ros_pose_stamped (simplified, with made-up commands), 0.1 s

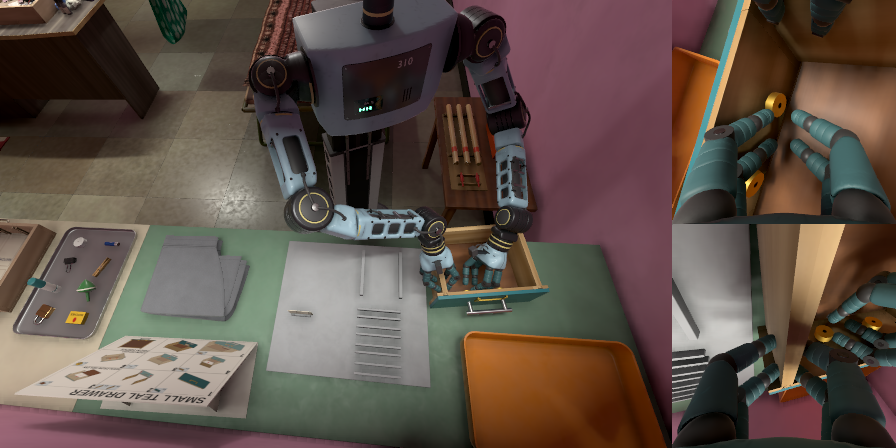R 480 62 93, 48 14 -86, 20 94 27, 8, tips 18 -13 130, 19 11 130, -19 13 130, -19 -11 130. L 509 165 54, 45 -49 -75, -88 -7 -48, 17, tips 19 15 131, 19 -18 132, -19 -15 131, -19 15 131. Base. Camera 652 -253 947, -47 9 -88, 30 95 -6
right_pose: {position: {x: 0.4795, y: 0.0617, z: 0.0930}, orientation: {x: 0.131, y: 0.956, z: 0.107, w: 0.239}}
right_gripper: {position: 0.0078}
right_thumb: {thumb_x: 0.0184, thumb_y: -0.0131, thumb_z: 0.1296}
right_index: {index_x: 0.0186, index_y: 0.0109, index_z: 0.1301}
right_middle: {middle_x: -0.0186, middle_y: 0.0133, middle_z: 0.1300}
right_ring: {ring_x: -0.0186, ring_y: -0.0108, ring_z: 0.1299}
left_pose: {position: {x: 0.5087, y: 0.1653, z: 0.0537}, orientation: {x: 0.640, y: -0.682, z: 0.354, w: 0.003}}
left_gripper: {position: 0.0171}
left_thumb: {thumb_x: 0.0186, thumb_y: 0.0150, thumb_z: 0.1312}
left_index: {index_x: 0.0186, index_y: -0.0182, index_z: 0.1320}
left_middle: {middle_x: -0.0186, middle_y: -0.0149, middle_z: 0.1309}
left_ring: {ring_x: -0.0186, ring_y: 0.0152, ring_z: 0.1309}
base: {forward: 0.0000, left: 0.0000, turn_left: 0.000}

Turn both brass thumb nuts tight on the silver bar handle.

right_pose: {position: {x: 0.4805, y: 0.0686, z: 0.0907}, orientation: {x: 0.125, y: 0.956, z: 0.117, w: 0.236}}
right_gripper: {position: 0.0000}
right_thumb: {thumb_x: 0.0186, thumb_y: 0.0118, thumb_z: 0.1161}
right_index: {index_x: 0.0186, index_y: -0.0241, index_z: 0.1051}
right_middle: {middle_x: -0.0186, middle_y: -0.0211, middle_z: 0.1068}
right_ring: {ring_x: -0.0186, ring_y: 0.0255, ring_z: 0.1056}
left_pose: {position: {x: 0.5053, y: 0.1505, z: 0.0517}, orientation: {x: 0.632, y: -0.693, z: 0.348, w: 0.009}}
left_gripper: {position: 0.0021}
left_thumb: {thumb_x: 0.0186, thumb_y: 0.0145, thumb_z: 0.1313}
left_index: {index_x: 0.0186, index_y: -0.0037, index_z: 0.1280}
left_middle: {middle_x: -0.0186, middle_y: -0.0147, middle_z: 0.1312}
left_ring: {ring_x: -0.0186, ring_y: 0.0147, ring_z: 0.1312}
